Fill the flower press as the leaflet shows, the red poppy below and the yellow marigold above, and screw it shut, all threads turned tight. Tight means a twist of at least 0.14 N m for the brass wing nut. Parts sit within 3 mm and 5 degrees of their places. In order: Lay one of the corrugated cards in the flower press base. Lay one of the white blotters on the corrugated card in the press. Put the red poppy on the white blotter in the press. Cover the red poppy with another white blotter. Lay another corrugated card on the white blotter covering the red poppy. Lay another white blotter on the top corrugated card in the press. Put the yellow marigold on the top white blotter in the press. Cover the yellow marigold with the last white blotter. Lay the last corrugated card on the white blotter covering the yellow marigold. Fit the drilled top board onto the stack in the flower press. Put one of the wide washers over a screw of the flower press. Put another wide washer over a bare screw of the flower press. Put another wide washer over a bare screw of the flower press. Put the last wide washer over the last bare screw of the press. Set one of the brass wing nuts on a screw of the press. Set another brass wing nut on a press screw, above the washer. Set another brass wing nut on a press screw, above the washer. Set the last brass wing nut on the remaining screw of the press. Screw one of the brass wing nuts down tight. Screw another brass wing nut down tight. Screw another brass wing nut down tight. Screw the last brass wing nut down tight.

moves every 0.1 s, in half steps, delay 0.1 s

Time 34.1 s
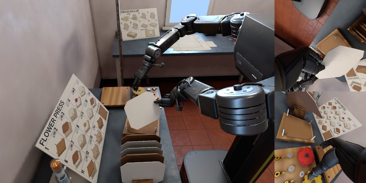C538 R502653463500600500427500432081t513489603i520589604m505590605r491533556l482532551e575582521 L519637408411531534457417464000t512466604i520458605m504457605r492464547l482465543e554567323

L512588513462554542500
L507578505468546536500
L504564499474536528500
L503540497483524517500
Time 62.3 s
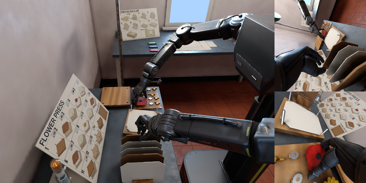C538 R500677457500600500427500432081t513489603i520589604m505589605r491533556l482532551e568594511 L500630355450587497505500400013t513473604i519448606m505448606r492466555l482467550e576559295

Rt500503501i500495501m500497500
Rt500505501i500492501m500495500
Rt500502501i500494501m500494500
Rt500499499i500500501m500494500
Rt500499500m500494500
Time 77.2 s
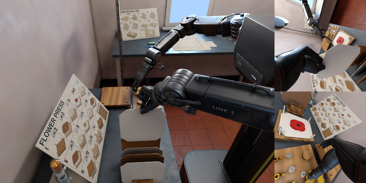C538 R502656466500600500423500436081t512489603i520589604m505590605r492534555l482533550e574583521 L502599358447584497501497400000t513466604i520457605m507458605r491464547l482465543e582548293

R498492622500492500500 L531524571470542532500e474480525
R498492600500492500500 L536546580465548536500e464494529
R500494569 L539560586464552537500e455502534
R502496538 L540566587465554539500e450516537
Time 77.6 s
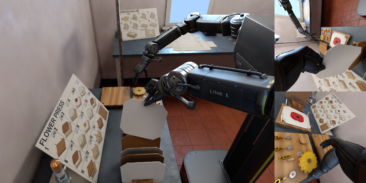C538 R501655485500600500426500433081t512489603i520589604m505590605r492534555l482533550e580581525 L505603369432573497481478404000t513466604i521457605m507458605r491464547l482465543e579544297

L539566589464554540500e445522541
L540568587464554540500e442528546
L539566589465554542500t503479491i497507497m497511493r500499500e439534554
L537568587465554542500
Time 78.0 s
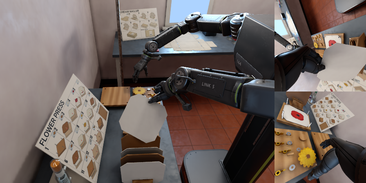C538 R501655488500600500427500432081t512489603i520589604m505590605r492534555l482533550e582581526 L511613383418558506462454420000t513466604i521458605m507457605r491464547l482465543e571547303

L537568587465554542500
R501498499 L537566587464554540500
L535568584464554540500
L533570580464554540500
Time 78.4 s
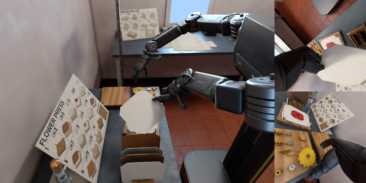C538 R501655488500600500427500432081t512489603i520589604m505590605r492534555l482533550e582581526 L516623398411541521455431444000t512465604i520457606m505456605r491464547l482465543e561553312

L531578571464554540500t504481491i497511495m500509495
L528586558464554540500
L522598542464554540500
L514610525464554540500t503480491i497510496m497511494
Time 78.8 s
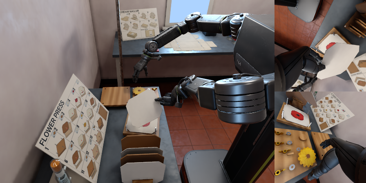C538 R501655488500600500427500432081t512489603i520589604m505590605r492534555l482533550e581581526 L520636410413528540460412473000t514466604i520457605m507458605r491464547l482465543e554561324

L508608512467548538500
L505596503473540532500e497574521
L504568499480530523500e502558511
L503540497e504540502
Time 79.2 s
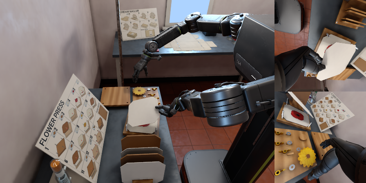C538 R501655488500600500427500432081t512489603i520589604m505590605r492534555l482533550e581581526 L521652413420520557475403498000t514466604i520456606m507458604r491464547l482465543e551572332

hold
L503506497497502503500
L503500497
hold
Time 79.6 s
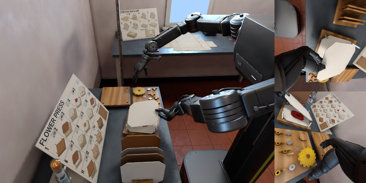C538 R501655488500600500427500432081t512489603i520589604m505590605r492534555l482533550e582581526 L521655413423519561479402503000t514466604i520456606m507458604r491464547l482465543e551577332

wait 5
R502498496
hold
Lt501480491
hold
hold
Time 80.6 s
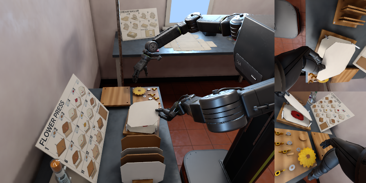C538 R501655488500600500427500432081t512489603i520589604m505590605r492534555l482533550e581581526 L521655413423519561479402503000t514466604i520456606m507458604r491464547l482465543e551577332

L501504499497502505500
L503508497491504514500e503520503
L503516497486506520500e507538502
L504524496482506524500e511552501
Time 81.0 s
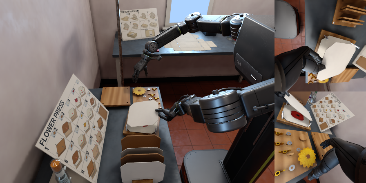C538 R501655488500600500427500432081t512489603i520589604m505590605r492534555l482533550e581581526 L521656413423518561481402505000t514466604i520456606m507458604r491464547l482465543e551578332

L504532496485506522500e514560501
L504540496488504516500e514556504
L502544496
L501546499
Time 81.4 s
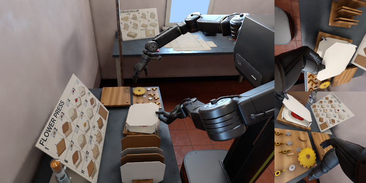C538 R501655488500600500427500432081t512489603i520589604m505590605r492534555l482533550e581581526 L522660412423514562493401514000t514466604i520456606m507458604r491464547l482465543e553586332

L500540497
L501534499
L501522499
Lt501485494i498508497m497508496
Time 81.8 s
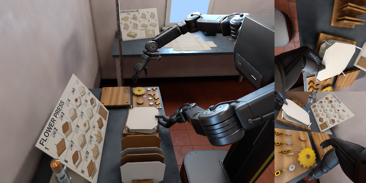C538 R501655488500600500427500432081t512489603i520589604m505590605r492534555l482533550e581581526 L521667412423514562495401515000t514466604i520456606m507458604r491464547l482465543e555592333

L501502499t500495498i500503499m499503499
Lt500501500i500499500m501500500
L501496499t501501500i500499500m503499500
L501494499t500501500i500498500m501498500
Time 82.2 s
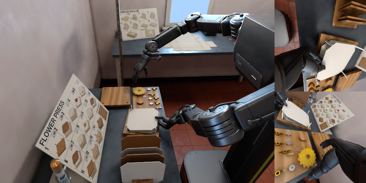C538 R501655488500600500427500432081t512489603i520589604m505590605r492534555l482533550e581581526 L521669412423514562494401515000t513468605i520456606m506458605r491464547l482465543e555593334

L504494499500500494500t500501500i500498500m501497500
L507496499501498486500t500505499i500494499m501492499r500501501l500500501
L511496498502496475500t499505500m500492500r500500503l500501503
L514498498502496463500t499503500m499494500r500501504
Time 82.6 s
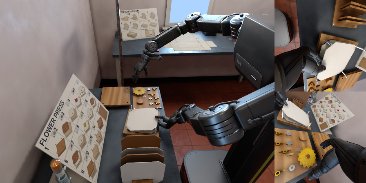C538 R501655488500600500427500432081t512489603i520589604m505590605r492534555l482533550e581581526 L522668412423516562492402515004t514470604i520453606m507454605r491464547l482465543e555592334

L516498500503494455500i500498500m498498501l501501504
L516498500504494451500r500502504l501501503
L516498500503494449500r500501504l501501503e482444516
L516498497503494449500r500501503e485448513
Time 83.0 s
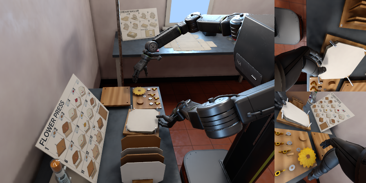C538 R501655488500600500427500432081t512489603i520589604m505590605r492534555l482533550e581581526 L524669412427532560470405513012t513473604i520448605m506448605r491465552l482467548e552585335

L517498498503494449500e486452518
L514498498503494449500r500500501l500500501e486452526
L506498500503494458500e487456530
L496500501505496469500
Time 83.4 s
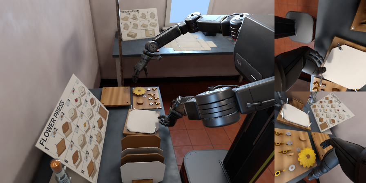C538 R501655488500600500427500432081t512489603i520589604m505590605r492534555l482533550e581581526 L527670412436550559445417511012t513473604i520448605m506449605r491466555l482468550e550577337

L486500505e495488518
L481502503e498502510
L484502500e500508506
Le500508506
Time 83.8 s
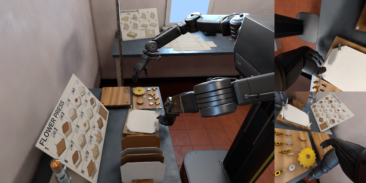C538 R501655488500600500427500432081t512489603i520589604m505590605r492534555l482533550e581581526 L525670413442557559434425509012t513473604i520448605m506449605r491466555l482468550e549574340

L499500499
hold
hold
hold
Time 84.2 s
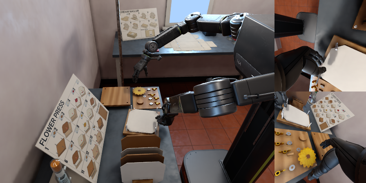C538 R501655488500600500427500432081t512489603i520589604m505590605r492534555l482533550e581581526 L524670413443557559434425509012t513473604i520448605m506449605r491466555l482468550e549574341

hold
hold
hold
L503500497499500499500
L504500496
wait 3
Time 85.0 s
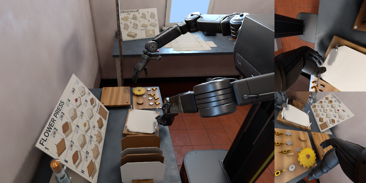C538 R501655488500600500427500432081t512489603i520589604m505590605r492534555l482533550e581581526 L524671412443558558434426509012t513473604i520448605m506449605r491466555l482468550e549574341

hold
L507486499e504504483
L511472498e508506469
L517450495501496499500e513502448
L515430492504488496500e513490448
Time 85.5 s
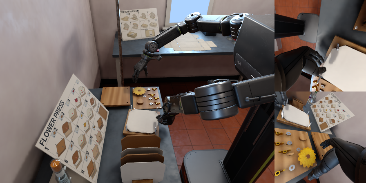C538 R501655488500600500427500432081t512489603i520589604m505590605r492534555l482533550e581581526 L525668412443558558434426509012t513473604i520448605m506449605r491466555l482468550e549575339

L502416485510474491500
L484410479517458483500
L469406474523444477500
L458404471527436473500
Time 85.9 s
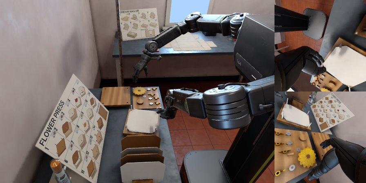C538 R501655488500600500427500432081t512489603i520589604m505590605r492534555l482533550e581581526 L524656410438559552429430495012t513473604i520448605m506449605r491466555l482468550e551572330

L452404467530430471500
L450406462530428471500
Re499502499 L450414453529428469500e529474448
L450424443529428469500e532474445
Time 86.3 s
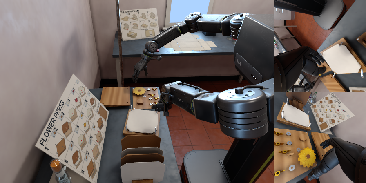C538 R501655488500600500427500432081t512489603i520589604m505590605r492534555l482533550e581581526 L516641404431562536428445457012t513473604i520448605m506449605r491466555l482468550e555567321

L450436429530426468500e534480445
L451448415529426469500
L454458402529426469500
L455466395530428471500
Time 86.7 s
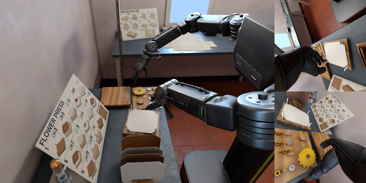C538 R501655488500600500427500432081t512489603i520589604m505590605r492534555l482533550e581581526 L508631393432570519444466424012t513473604i520448605m506449605r491466555l482468550e560564312

L461476393530428471500
L465484394529430472500e546502449
R503498500 L475494402526434472500e541498459
L484504410524438473500e536498465
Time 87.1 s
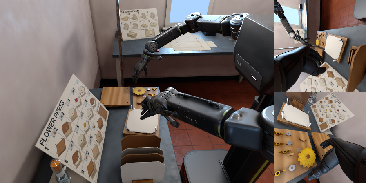C538 R501655488500600500427500432081t512489603i520589604m505590605r492534555l482533550e582581526 L502628376439579505475487404012t513473604i520448605m506449605r491466555l482468550e568564302

L495512427520448477500e530498473
L499512445515460484500
L499508466508476491500
L501504483504488496500
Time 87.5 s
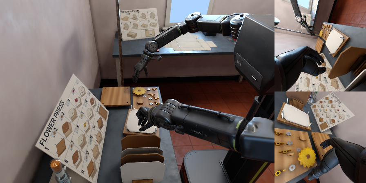C538 R501655488500600500427500432081t512489603i520589604m505590605r492534555l482533550e581581526 L500630364449586499501499400012t513473604i520448605m506449605r491466555l482468550e573564297

hold
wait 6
L501498501
hold
hold
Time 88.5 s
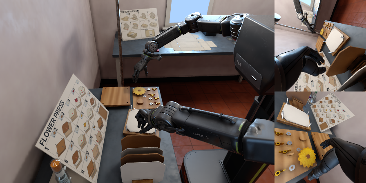C538 R501655488500600500427500432081t512489603i520589604m505590605r492534555l482533550e582581526 L500630363450586498504500400012t513473604i520448605m506449605r491466555l482468550e574564296

L503498500
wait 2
L503512500
L501528499
L503546497
L503558497t500497500i500502500m500503500
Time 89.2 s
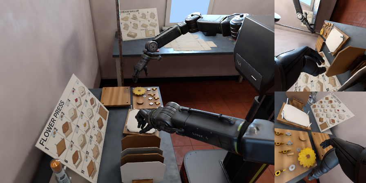C538 R501655488500600500427500432081t512489603i520589604m505590605r492534555l482533550e582581526 L500632363450586498504500400012t513473604i520448605m506449605r491466555l482468550e574564297

L503552497500498500500t500495500i500504500m500505500
L504540499i500505500m500505500
L503522500t500495500i500505500m500505500
L503510500500500500500t500495500i500505500m500505500
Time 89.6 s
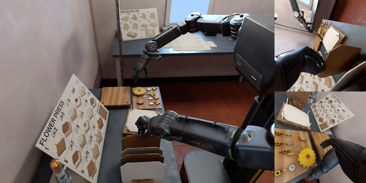C538 R501655488500600500427500432081t512489603i520589604m505590605r492534555l482533550e582581526 L500640363450587498505500400004t513469605i520451605m506453605r491466555l482468550e573569298

Lt499500500i500505500m500501500
Lt501495498i499502499m499503498
Lt502486494i499504497m499506496r500500498l500499498
Lt503478491i498507496m499509495l501500498
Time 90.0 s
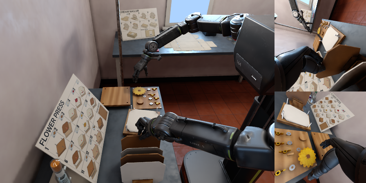C538 R501655488500600500427500432081t512489603i520589604m505590605r492534555l482533550e582581526 L500641363450586498505500400001t512469605i520455606m506455606r491466555l482468550e573570298

Lt503479491i498509496m499509495r500500498l501500498
L503490500r500500498l501500498
L503478500m499510495r500500498
L503456500r500500498l500500498e502472496
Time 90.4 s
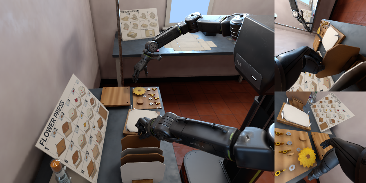C538 R501655488500600500427500432081t512489603i520589604m505590605r492534555l482533550e582581526 L500641363450587498505500400000t512466604i520455605m504455605r492466553l483467547e573570298

L503432500r500500498l500500498
L501404499
L503382500r500500498l500500498
L503368500
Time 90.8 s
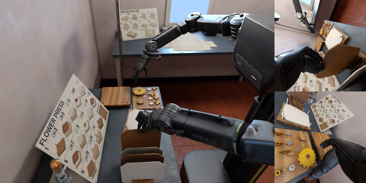C538 R501655488500600500427500432081t512489603i520589604m505590605r492534555l482533550e582581526 L500630363450587498505500400000t512467604i520455605m504455605r492466550l482467545e574564297

L504364502499502501500r500499498l500499498e517444493
L507378507496506504500
L512402516491512508500
L518438532485522516500
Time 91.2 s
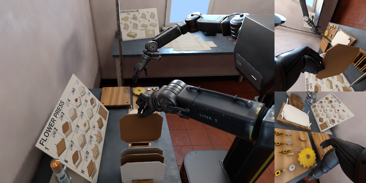C538 R501655488500600500427500432081t512489603i520589604m505590605r492534555l482533550e582581526 L500610364449586497503499400000t512467604i520455605m504455605r492465548l482466543e577556295

L524476545479530524500r500499499l500499500
L530512559471540531500
L535540570468546536500e470490527
L539558577465552539500e459490539
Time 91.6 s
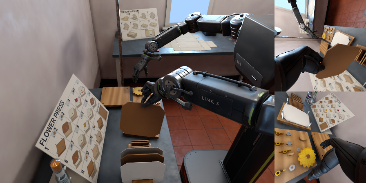C538 R501655488500600500427500432081t512489603i520589604m505590605r492534555l482533550e581581526 L503606371438578497488486402000t512467604i520455605m504455605r492464547l482465543e576552296

L541566579464554540500e453500544
L542570578462556542500
L542570578462556542500
L542570578462556542500
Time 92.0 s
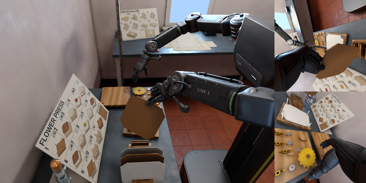C538 R501655488500600500427500432081t512489603i520589604m505590605r492534555l482533550e582581526 L509616383422562503466462414000t512467604i520455605m504455605r492464547l482465543e570552302

L541570579462554542500
L539568577462554542500
L539568577462554542500
L538568576463556543500
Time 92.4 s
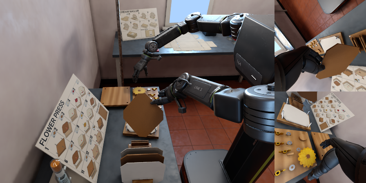C538 R501655488500600500427500432081t512489603i520589604m505590605r492534555l482533550e582581526 L514627396413546516455437437000t512467604i520455605m504456605r492464547l482465543e562558311

L537570572463556543500
L532574563463556543500
L527578551462554542500
L521582535462554542500
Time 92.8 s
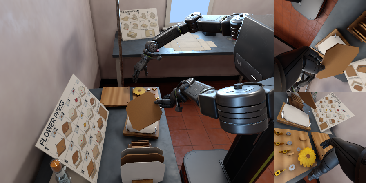C538 R501655488500600500427500432081t512489603i520589604m505590605r492534555l482533550e582581526 L519638408411530535458416466000t512467604i520455605m504456605r492464547l482465543e555566322

L513586521462554542500
L508580509467548538500
L504568502471540531500
L504548499480528520500t502481491i498510495
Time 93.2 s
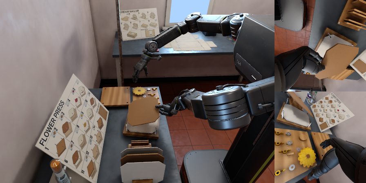C538 R501655488500600500427500432081t512489603i520589604m505590605r492534555l482533550e582581526 L521651412419520555472404494000t512467604i520455605m504456605r492464547l482465543e551573330

L503526497e499516508
Le501512501
hold
L503500497499500501500
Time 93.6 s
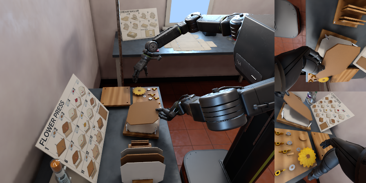C538 R501655488500600500427500432081t512489603i520589604m505590605r492534555l482533550e582581526 L521655413423519561478402503000t512467604i520455604m504456605r492464547l482465543e551576332

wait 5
L500498497
hold
hold
hold
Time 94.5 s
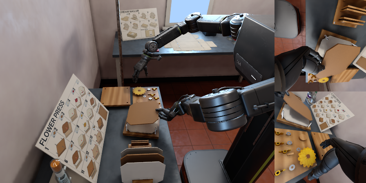C538 R501655488500600500427500432081t512489603i520589604m505590605r492534555l482533550e582581526 L521655412423519561479402503000t512467604i520455604m504456605r492464547l482465543e551577332

L502504496501502504500
L502510496501502507500
L503522495501504510500
L503530495502504511500e515550487
L502538496501504510500e519560486
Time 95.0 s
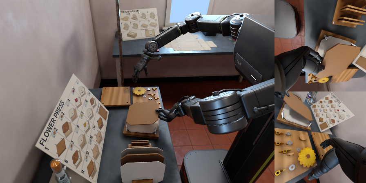C538 R501655488500600500427500432081t512489603i520589604m505590605r492534555l482533550e582581526 L521657412423517561481402503000t512467604i520455604m504456605r492464547l482465543e552579331

L502544496e520562490
L500546497e517554498
L500546497e512542505
L500536497
